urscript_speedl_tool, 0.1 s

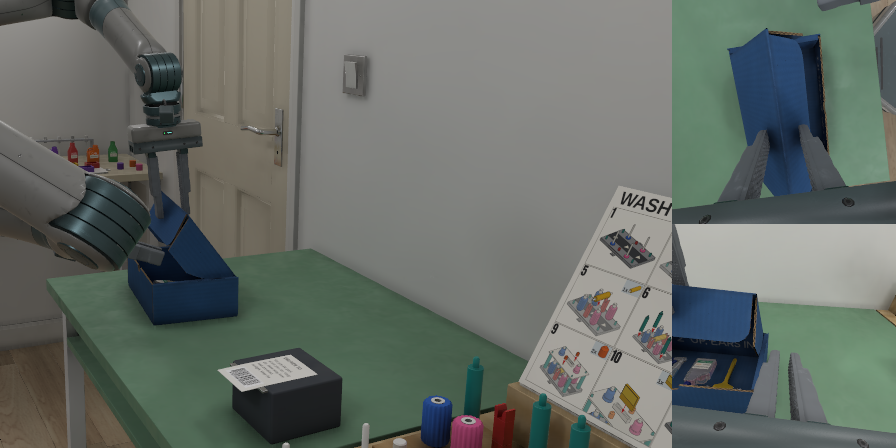R -295 396 1346, 85 36 38, 39 4 -92, 13. L -299 357 1525, 8 100 4, -90 9 -42, 39. Base. Camera 1298, 1 24 97, 100 -4 0

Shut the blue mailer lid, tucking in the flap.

speedl(in_tool([0.000, 0.000, 0.000, 0.00, 0.00, 0.00]), a=5) # right
rq_move(230) # right
speedl(in_tool([0.000, 0.000, 0.000, 0.00, 0.00, 0.00]), a=5) # left
rq_move(183) # left
set_base([0.000, 0.000, 0.00])
